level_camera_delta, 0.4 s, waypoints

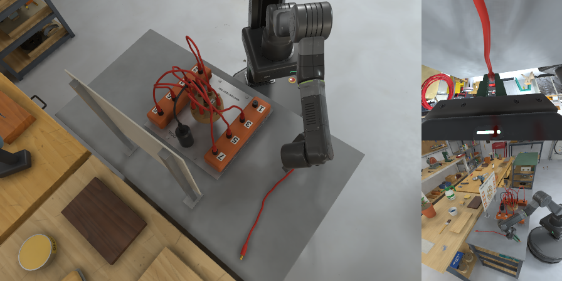R 296 940 406, 55 71 45, -63 0 77, 13. Base. Camera 981, -9 90 42, 100 10 0

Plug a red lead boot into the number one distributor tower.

R446413594477505544487
